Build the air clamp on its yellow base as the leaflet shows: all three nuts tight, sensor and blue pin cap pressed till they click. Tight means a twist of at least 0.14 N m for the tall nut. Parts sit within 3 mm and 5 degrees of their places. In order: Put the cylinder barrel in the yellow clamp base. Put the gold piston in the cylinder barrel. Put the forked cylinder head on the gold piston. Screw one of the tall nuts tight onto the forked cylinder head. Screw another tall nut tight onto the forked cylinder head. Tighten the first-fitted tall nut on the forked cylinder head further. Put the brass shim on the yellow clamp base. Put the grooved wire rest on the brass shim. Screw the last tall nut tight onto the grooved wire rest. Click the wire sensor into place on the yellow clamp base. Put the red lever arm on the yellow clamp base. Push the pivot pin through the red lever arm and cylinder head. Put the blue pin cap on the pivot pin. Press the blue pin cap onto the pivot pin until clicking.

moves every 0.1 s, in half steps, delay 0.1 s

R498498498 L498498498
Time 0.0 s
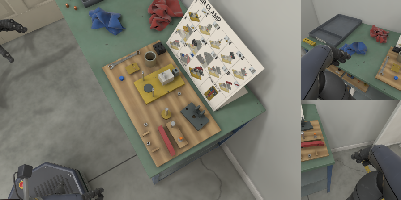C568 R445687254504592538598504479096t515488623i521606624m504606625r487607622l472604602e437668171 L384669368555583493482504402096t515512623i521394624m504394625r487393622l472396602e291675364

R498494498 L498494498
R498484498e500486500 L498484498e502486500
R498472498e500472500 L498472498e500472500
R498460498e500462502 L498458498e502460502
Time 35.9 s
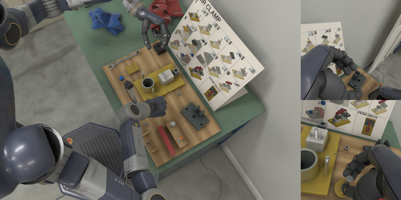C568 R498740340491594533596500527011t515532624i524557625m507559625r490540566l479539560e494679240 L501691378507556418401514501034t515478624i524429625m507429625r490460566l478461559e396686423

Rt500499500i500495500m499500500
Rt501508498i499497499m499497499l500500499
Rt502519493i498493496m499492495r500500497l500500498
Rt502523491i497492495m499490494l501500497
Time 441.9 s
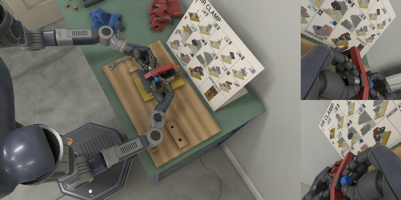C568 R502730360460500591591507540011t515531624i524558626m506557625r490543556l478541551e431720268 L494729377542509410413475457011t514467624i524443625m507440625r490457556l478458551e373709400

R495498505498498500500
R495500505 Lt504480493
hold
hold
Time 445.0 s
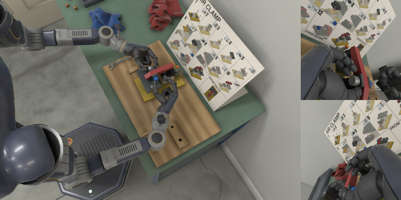C568 R505718355459501591591508541030t515524624i524569625m506569625r490540566l479539560e430720268 L494729377542509410413475457030t515475624i524431626m507431625r490459566l479461559e373709400

hold
Rt500499501i500502501m500499500
Rt500491502i499511502m499491494
Rt500479502i496524502m499478478
Rt500470500i494531499m499478463
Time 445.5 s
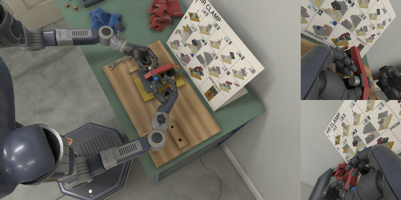C568 R505718355459500591591508541035t515520625i523575627m506564622r490540566l479539560e430720268 L494729377542509410413475457030t515475624i524431626m507431625r490459566l479461559e373709400

Rt501472497i493525496m499486460
Rt500482497m500494471
Rt500492498i498506498m501498489
Ri499505498m501499494
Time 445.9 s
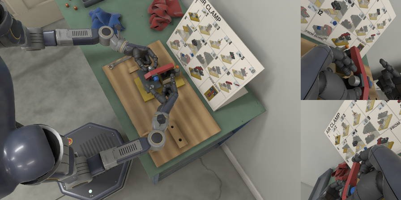C568 R505718355459500591591508541069t515489623i516601625m506544578r490540566l479539560e430720268 L494729377542509410413475457030t515475624i524431626m507431625r490459566l479461559e373709400

hold
R498498502499498494500t500510501i499495501 L495498505
R493496505496494485500t500509502i499495501 L489498519
R487496508491488473500t500508501i499496500 L484498530
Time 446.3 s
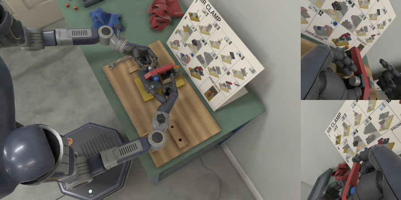C568 R505718355458503591591505542064t515493624i516599626m506544574r490540566l479539560e430720268 L493729379542509410413475457030t515475624i524431626m507431625r490459566l479461559e372709400

R484492512485482460500t500503500 L481498536502502500500
R484490512482476449500 L487494537510512497500e508480531
R484490512481474443500i500504498 L498486534523526495500
R486490512481474441500i500504498 L506480529533536492500
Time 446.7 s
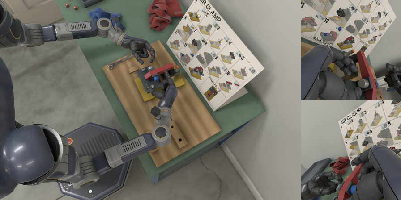C568 R501718358450528582581482556055t515498624i515593627m506544574r490540566l479539560e436720269 L490728387537514408410479461030t515475624i524431626m507431625r490459566l479461559e372707403

R486490512479474441500i500504498 L511478526540542489500
R485490510479474441500t500504501i500505499 L513474524542546489500
R483490510481474441500t500510501i500499500m500500498r500500498l500501498 L513472522542546489500e577434556
R483490510481474441500t500499500i500504498m499500500r499500500l501500500e540494499 L514474520540544489500e575434546
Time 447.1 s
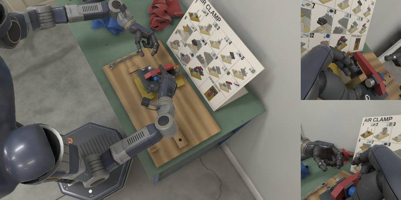C568 R499717360456562565554461575054t515500625i515595627m506544574r490540566l479539559e444720270 L492724393508540409401494489030t515475624i524431626m507431625r490459566l479461559e385696417

R481492510479472441500t500497499m500500501r500500501 L514474520538540491500e570438533
R483494508479474441500t500496499i500503499m500500501r500500501l500500501 L512476518529532492500
R481494510481474441500t500506500i500496501m500500499r500500499l500500499 L508480515519522494500
R480494512481472441500t500499500i500498500m500499500r500500499l500500501 L503488510510512497500
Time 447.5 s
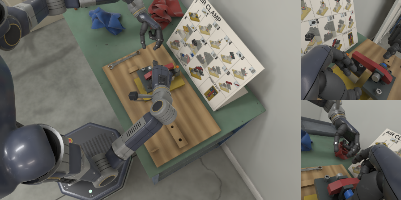C568 R496717362479587545518458589056t515500624i515597626m506544574r490540566l479539559e452718270 L494720398487562422401500516030t515475624i524431626m507431625r490459566l479461559e400683425

R480496512479472441500m500500501l500500501 L499494504
R481498510479474441500i500502499m500500501r500500501l500500501 L498498500502500500500
R481500508481474441500
R481502510481474443500
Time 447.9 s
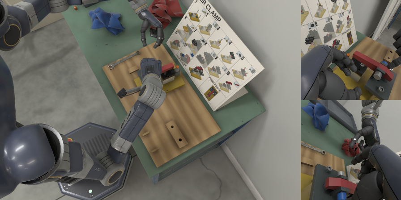C568 R493717364514594530482473595055t515499624i515595625m506544575r490540566l478539560e457717271 L495719400485565425402500520030t515475624i524431626m507431625r490459566l479461559e403680425

R483504508483476445500
R487504506486480456500
R491506505490486468500
R496506503494492481500
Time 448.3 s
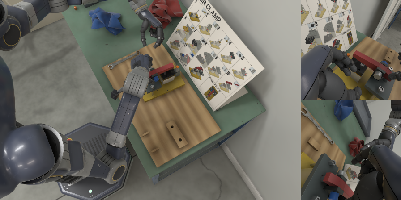C568 R492718366544587523460496592056t515499624i515595625m506544575r490540566l478539560e459716273 L495719400485565425402500520030t515475624i524431626m507431625r490459566l479461559e403680425

hold
hold
hold
hold
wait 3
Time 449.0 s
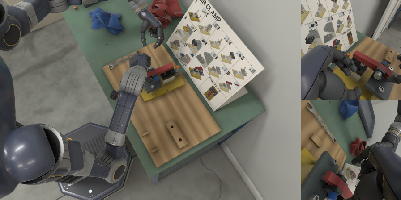C568 R491719367548585522458500591056t515499624i515595625m506544575r490540566l478539560e459716273 L495719399485564425402500520030t515475624i524431626m507431625r490459566l479461559e402680425

R508514501
R516530504
R519534507
R517530506
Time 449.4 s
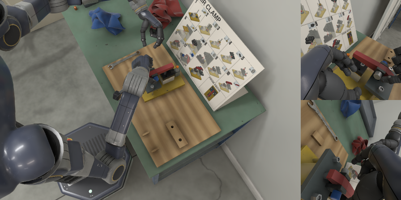C568 R494723368548585522458500591056t515499624i515595625m506544575r490540566l478539560e458716273 L495719399485564425402500520030t515475624i524431626m507431625r490459566l479461559e402680425

R514526504
R510518501
R504508501
hold
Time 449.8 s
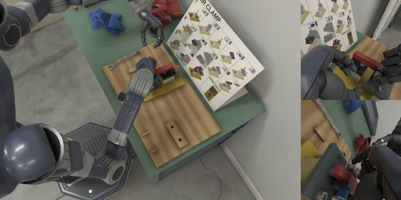C568 R497728369548585522458500591056t515499624i515595625m506544575r490540566l478539560e458716272 L495719400485565425402500519030t515475624i524431626m507431625r490459566l479461559e402680425

R498500498
hold
Rt500504500i500496500
Rt500505500i500495500
Ri500495500
Rt500504500i500495500
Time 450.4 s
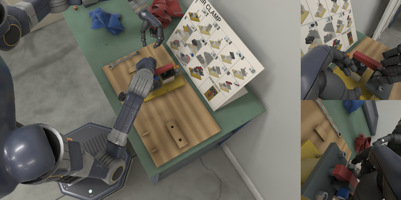C568 R497728369548585522458500591051t515502624i515592625m506544575r490540566l478539560e458716272 L495719399485564425402500520030t515475624i524431626m507431625r490459566l479461559e402680425

Rt500505500i500495500
Ri500495500
Rt500499500i500495500
Rt500512500i501488500m500500499r500500499l501500499
Rt501531496i502470496m500500497r500500497l501500497
Rt503550487i505454487
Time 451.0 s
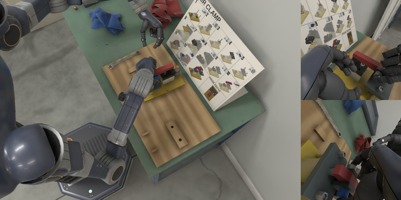C568 R497728369548585522458500591045t515505624i515586625m506544574r490540566l479539560e458716272 L495719400485564425402500520030t515475624i524431626m507431625r490459566l479461559e402680425

Rt505554484i506449483m500500497r500500497l501500497
Rt505554482i507447481m500500497r500500497l501500497
Ri506446480m500500497r500500497
Rm500500497r500500497l500500498
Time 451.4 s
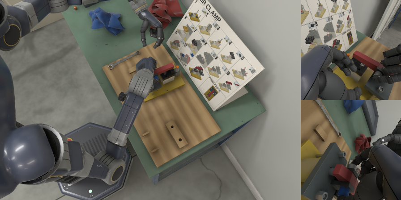C568 R497728369548585522458500591040t515510624i515586625m506544571r490540562l479539556e458716272 L495719399485565425402500520030t515475624i524431626m507431625r490459566l479461559e402680425

Ri507444480m500500497r500500497l500500498
Rt505550483m500500497l500500498
Rt505549483i506443480m500500497r500501498l500501498
Rm500500497r500501498
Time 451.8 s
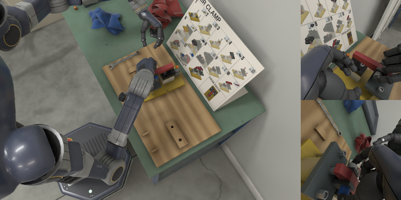C568 R497728369548585522458500591039t515512624i516588624m506544566r490540559l479539553e458716272 L495719399485565425402500520030t515475624i524431626m507431625r490459566l479461559e403680425

Rl500501499
Rm500501498r500501499l500501499
Rl500501499
Rr499501499l500501499
Rr499501499l500501499
Rr499501499
Rr500502499
hold
hold
hold
Rt505550483
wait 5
Rt506549483
hold
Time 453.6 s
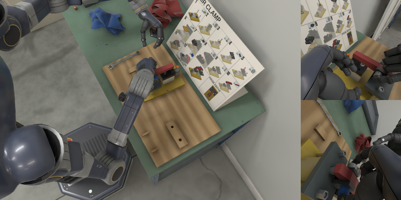C568 R497728369548585522458500591039t515512624i515588624m506545563r490543556l478542551e458716272 L495719399485565425402500520030t515475624i524431626m507431625r490459566l479461559e402680425

hold
hold
hold
hold
hold
hold
hold
hold
hold
hold
hold
hold
hold
Rt504550483
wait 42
Rt504549482
hold
hold
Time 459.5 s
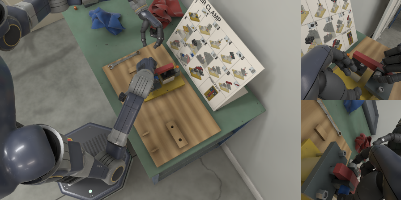C568 R497728369548585522458500591039t516512624i515588624m506545563r490543556l478542551e458716272 L495719399485565425402500520030t515475624i524431626m507431625r490459566l479461559e402680425

hold
Ri507442481
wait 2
Rt504549483
Ri508442481
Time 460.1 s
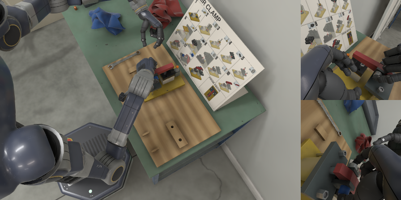C568 R497728369548585522458500591039t516512624i514588624m506545563r490543556l478542551e458716272 L495719399485565425402500520030t515475624i524431626m507431625r490459566l479461559e402680425

hold
hold
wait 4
Ri507442480
hold
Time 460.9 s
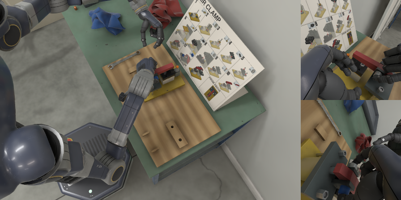C568 R497728369548585522458500591039t515512624i515588624m506545563r490543556l478542551e458716272 L495719399485565425402500520030t515475624i524431626m507431625r490459566l479461559e402680425

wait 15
Rt505549482
hold
hold
hold
hold
hold
hold
hold
hold
hold
hold
hold
Rt506549482
hold
hold
hold
hold
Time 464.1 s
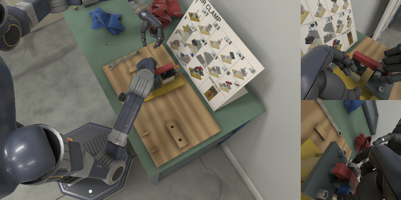C568 R498728369548585522458500591039t516512624i516588624m506545563r490543556l478542551e458716272 L495719399485565425402500520030t515475624i524431626m507431625r490459566l479461559e402680425

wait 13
Rt504544486i505446484
Rt502521497i501474498
Rt500499500i500501500
Rt500499500i501502500
Rt500499500i501505500
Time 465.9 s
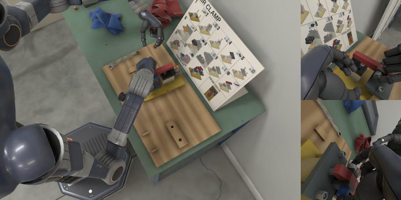C568 R497728369548585522458500591043t516509624i515588625m506545563r490543556l478542551e458716272 L495719399485565425402500519030t515475624i524431626m507431625r490459566l479461559e402680425

Rt500499500i500505500
Rt500490499i500508500m500499504r500499502l500499501
Rt500487499i500508500m500500506r500498506l501498505
Rt499490500i499503501m500500506r500498505l500498504
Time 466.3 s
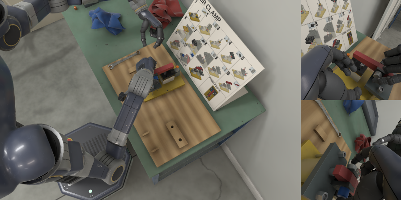C568 R497728369548585522458500591052t516503624i516595624m506544565r490542556l478541551e458716272 L495719399485565425402500519030t515475624i524431626m507431625r490459566l479461559e402680425

Rt499498501i499498501m500500506r500497505l501498504
Rt499503501i499496501m500499505r500498504l500499504
Ri500497500m500499504
Rr500500502l500501503
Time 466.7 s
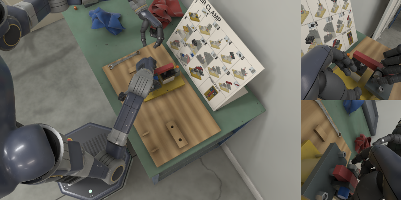C568 R497728369548585522458500591057t515498625i515595626m506544572r490539563l478539557e458716272 L495719400485564425402500519030t515475624i524431626m507431625r490459566l479461559e402680425

Rm500500501r500501502l501500502
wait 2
R495490495 L497502492496496501500
R487476492 L494508483492492503500
R481466489 L491514479485482504500
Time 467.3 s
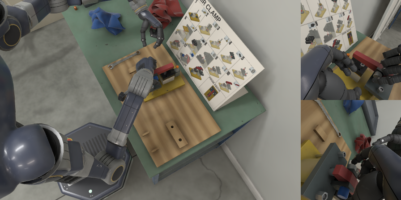C568 R497728369548585522458500591055t515499625i515594625m506543574r490540566l479539560e458716272 L495720399486563424402500518030t515475624i524431626m507431625r490459566l479461559e402681425

R478462485 L487520476477470507500
R484456472 L485522474469464508500e441550476
R492450455 L483522474464458509500e436554467
R503448434 L484522472462456511500e433556457
